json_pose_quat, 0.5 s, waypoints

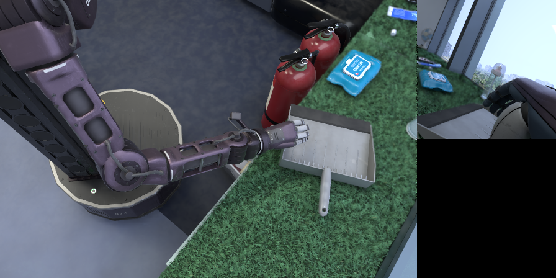R 562 -189 601, 51 38 -77, 84 -4 54, 55, tips 12 6 105, 17 74 105, 3 73 105, -11 74 103, -24 75 92. Camera 305 -571 1361, 4 44 -90, 100 -10 0
{"arm": {"position": [0.562, -0.189, 0.601], "rotation": [0.064, 0.640, 0.690, 0.331], "gripper": 0.055, "thumb": [0.012, 0.006, 0.105], "index": [0.017, 0.074, 0.105], "middle": [0.003, 0.073, 0.105], "ring": [-0.011, 0.074, 0.103], "little": [-0.024, 0.075, 0.092]}}

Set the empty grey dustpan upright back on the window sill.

{"arm": {"position": [0.548, -0.176, 0.660], "rotation": [0.146, 0.611, 0.705, 0.327], "gripper": 0.081, "thumb": [0.012, -0.010, 0.103], "index": [0.017, 0.089, 0.104], "middle": [0.003, 0.090, 0.106], "ring": [-0.011, 0.090, 0.102], "little": [-0.023, 0.088, 0.086]}}
